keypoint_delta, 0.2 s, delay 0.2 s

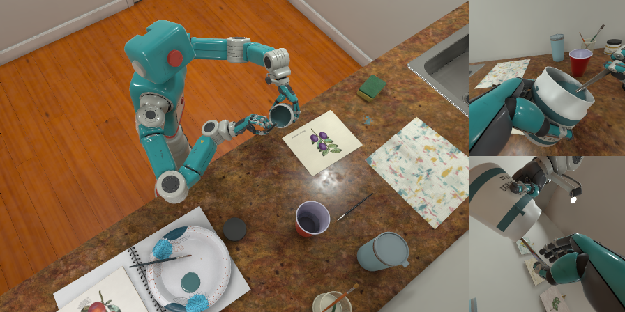R 93 815 478, 89 9 -44, 32 -81 49, 13, tips 10 22 81, 14 43 83, 2 46 82, -8 46 80, -18 47 72. L 145 846 547, -31 74 -60, -89 0 46, 63, tips 8 7 81, 14 -70 82, 2 -68 83, -8 -69 81, -19 -69 67. Camera 1028, 0 90 44, 100 0 0

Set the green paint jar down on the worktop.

R501500499497504498501496503t500495501i500501500m501499500r500500500l500500500 L500500500512499495489499506t504448491i499530502m500516499r500506501l500500500
